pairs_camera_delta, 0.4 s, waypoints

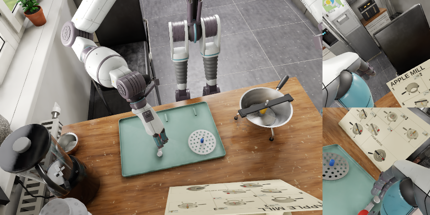R -15 120 910, 12 58 81, 43 70 -57, 38, tips 22 29 153, 34 86 155, 9 88 155. L 399 67 475, 12 58 81, -8 -80 59, 119, tips 22 14 152, 30 -130 154, 6 -130 154. Camera 1645, -12 -58 -81

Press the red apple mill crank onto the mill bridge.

R: position x=+7 y=+44 z=-23 rotation rx=+0.5 ry=+1.5 rz=+2.0 grip=+2 thumb thumb_x=+0 thumb_y=-1 thumb_z=+0 index index_x=+0 index_y=+2 index_z=-1 middle middle_x=+0 middle_y=+1 middle_z=+0 | L: position x=+0 y=+1 z=+0 rotation rx=+0.0 ry=+0.0 rz=+0.0
